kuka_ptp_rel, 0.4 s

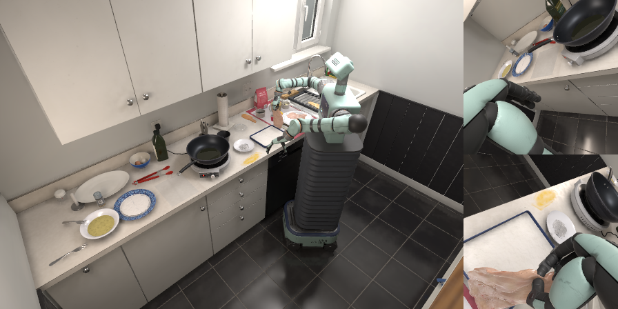R joints 3 73 -2 121 111 -90 6, 332 -351 195, -13 -16 -98, 61 76 -21, 0, tips 13 32 90, 16 43 91, 5 37 53. L joints -11 123 8 124 100 -47 61, 396 361 333, 0 0 -100, -100 0 0, 81, tips 13 10 103, 18 -89 104, 3 -89 105. Torso joints 432. Base. Camera 561 1630 1322, 6 -78 -62, -100 -4 -3

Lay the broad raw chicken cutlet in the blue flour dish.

R: PTP_REL {A1 12.58, A2 -9.50, A3 -15.34, A4 -4.83, A5 -10.50, A6 -2.52, A7 6.04}
L: PTP_REL {A1 0.24, A2 -0.10, A3 -0.13, A4 0.12, A5 -0.05, A6 -0.15, A7 0.12}
